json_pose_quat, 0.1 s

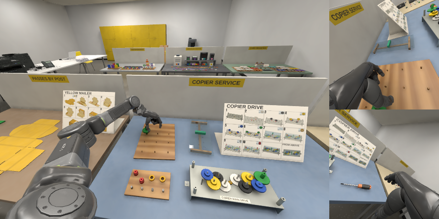R 405 -412 222, 42 2 -91, 91 5 42, 96, tips 15 -12 123, 21 106 124, 4 106 125, -13 107 122, -28 104 102. L 509 487 96, -7 -15 -99, -89 46 -1, 40, tips 15 -9 125, 15 -85 125, 6 -43 74, -10 -40 66, -21 -40 59. Base. Head 38 30. Camera 81 56 608, 66 53 -53, 62 -79 -2
{"right": {"position": [0.405, -0.412, 0.222], "rotation": [0.149, 0.673, 0.707, 0.156], "gripper": 0.096, "thumb": [0.015, -0.012, 0.123], "index": [0.021, 0.106, 0.124], "middle": [0.004, 0.106, 0.125], "ring": [-0.013, 0.107, 0.122], "little": [-0.028, 0.104, 0.102]}, "left": {"position": [0.509, 0.487, 0.096], "rotation": [0.069, 0.515, -0.853, 0.046], "gripper": 0.040, "thumb": [0.015, -0.009, 0.125], "index": [0.015, -0.085, 0.125], "middle": [0.006, -0.043, 0.074], "ring": [-0.010, -0.040, 0.066], "little": [-0.021, -0.040, 0.059]}, "base": [0.000, 0.000, 0.000], "head": [0.663, 0.522]}

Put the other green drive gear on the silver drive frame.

{"left": {"position": [0.505, 0.539, 0.091], "rotation": [0.067, 0.555, -0.828, 0.045], "gripper": 0.041, "thumb": [0.015, -0.008, 0.125], "little": [-0.021, -0.040, 0.060]}}
